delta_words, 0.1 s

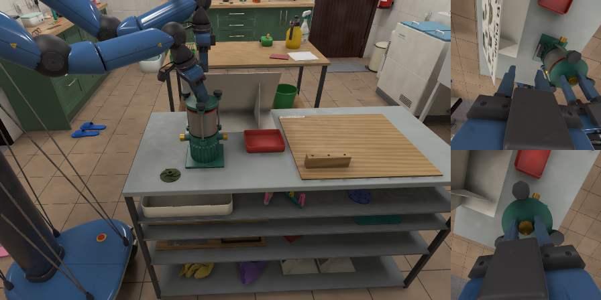R -87 414 878, 29 94 20, 56 0 -83, 36. L -85 360 1019, 0 100 -1, 14 -1 -99, 43. Base. Camera 682, -1 59 80, 100 1 0

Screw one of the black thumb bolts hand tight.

R left 1 down 6 tipaway 0 close 36 L left 1 up 1 B500500500
